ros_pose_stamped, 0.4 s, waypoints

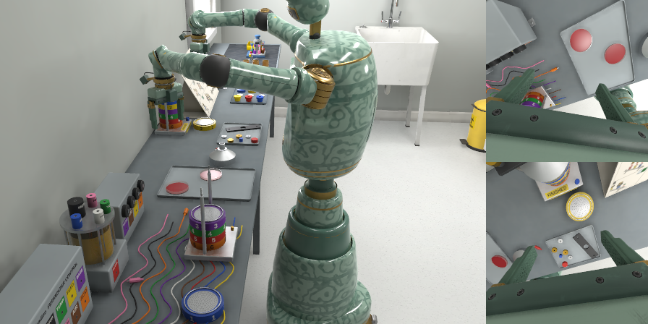R 549 -457 306, 2 1 -100, -13 -99 -2, 105. L 538 169 302, -2 3 -100, -61 -79 -1, 101. Base. Camera 107 1673 920, 10 -89 -45, -99 -11 -1
right_pose: {position: {x: 0.5489, y: -0.4567, z: 0.3060}, orientation: {x: -0.998, y: 0.067, z: -0.007, w: 0.007}}
right_gripper: {position: 0.1050}
left_pose: {position: {x: 0.5376, y: 0.1689, z: 0.3019}, orientation: {x: -0.947, y: 0.322, z: 0.012, w: 0.011}}
left_gripper: {position: 0.1008}
base: {forward: 0.0000, left: 0.0000, turn_left: 0.000}

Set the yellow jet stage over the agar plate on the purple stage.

right_pose: {position: {x: 0.5485, y: -0.4557, z: 0.3068}, orientation: {x: -0.998, y: 0.067, z: -0.008, w: 0.006}}
left_pose: {position: {x: 0.5372, y: 0.1701, z: 0.3020}, orientation: {x: -0.947, y: 0.322, z: 0.012, w: 0.010}}
base: {forward: 0.0044, left: -0.0483, turn_left: 0.000}
